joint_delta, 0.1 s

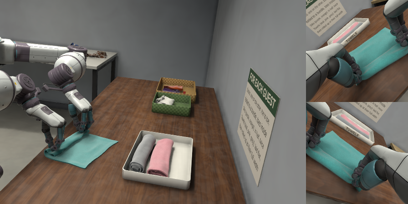R joints 136 50 -108 136 47 -83 99, 623 -126 840, 5 -1 -100, 99 -13 5, 0, tips 21 45 154, 30 63 155, 6 62 155. L joints 118 47 -88 129 47 -75 70, 661 52 839, 4 -1 -100, -96 28 -4, 0, tips 22 -49 153, 30 -67 155, 6 -64 153. Torso joints 294. Base. Camera 1093 -1069 1402, -10 94 -33, 99 14 9

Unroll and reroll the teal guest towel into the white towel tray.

R506505517463586531452501t501518494i499489496m500495497 L513483508457584492463500t501485495i499511496m500502499 T504 B500500500
